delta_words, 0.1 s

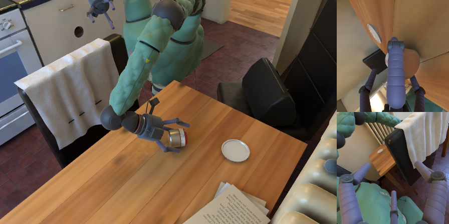R -265 534 1093, 41 26 -88, -89 -9 -44, 102. L 34 708 595, 83 53 15, -52 85 -10, 91. Camera 757, 0 71 71, 100 1 0

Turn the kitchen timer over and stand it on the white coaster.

R right 0 tipaway 0 open 1 L right 3 down 1 tipnear 2 tipleft 11
